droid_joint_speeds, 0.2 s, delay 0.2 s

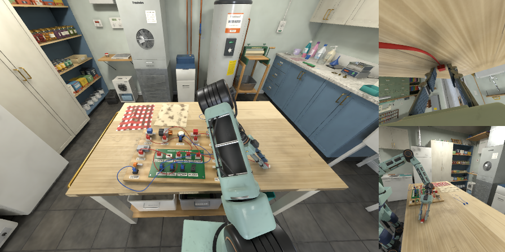R joints -19 57 -33 105 -30 43 132, 422 -263 24, -28 -72 -64, 93 -36 0, 36. Torso joints 409. Base. Camera 3 141 672, 73 5 -68, 6 -100 0

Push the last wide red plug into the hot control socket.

[-0.01, 0.00, -0.01, 0.01, 0.00, 0.00, 0.01, 1.00, 0.000, 0.000, 0.000, 0.00]
